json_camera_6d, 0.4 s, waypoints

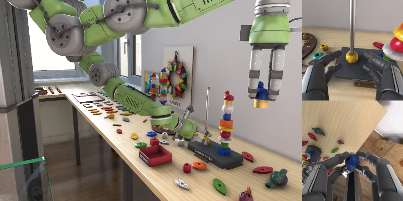R 229 -17 465, 0 98 22, -42 20 -89, 17, tips 19 -15 144, 18 18 145, -18 13 144, -18 -17 145. L 213 153 964, 71 39 58, 56 19 -81, 53, tips 18 34 147, 18 -34 147, -18 -35 146, -18 35 146. Base. Camera 1191, 1 -98 -22
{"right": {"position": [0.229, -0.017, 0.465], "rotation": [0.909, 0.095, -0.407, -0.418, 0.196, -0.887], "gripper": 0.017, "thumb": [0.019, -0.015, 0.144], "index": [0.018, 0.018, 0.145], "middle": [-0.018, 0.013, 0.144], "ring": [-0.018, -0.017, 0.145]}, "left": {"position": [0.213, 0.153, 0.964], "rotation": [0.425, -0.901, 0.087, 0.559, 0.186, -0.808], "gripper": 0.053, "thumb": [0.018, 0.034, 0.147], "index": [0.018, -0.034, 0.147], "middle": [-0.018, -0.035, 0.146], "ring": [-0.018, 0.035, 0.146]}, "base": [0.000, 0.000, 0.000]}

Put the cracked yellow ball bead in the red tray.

{"right": {"position": [0.230, -0.017, 0.465], "rotation": [0.909, 0.097, -0.406, -0.418, 0.196, -0.887], "gripper": 0.002, "thumb": [0.019, -0.009, 0.142], "index": [0.018, -0.001, 0.136], "middle": [-0.018, 0.008, 0.143], "ring": [-0.018, -0.004, 0.140]}, "left": {"position": [0.242, 0.157, 0.987], "rotation": [0.423, -0.902, 0.089, 0.566, 0.186, -0.803], "gripper": 0.024, "thumb": [0.018, 0.019, 0.147], "index": [0.018, -0.018, 0.147], "middle": [-0.018, -0.020, 0.147], "ring": [-0.018, 0.020, 0.146]}, "base": [0.000, 0.000, 0.000]}
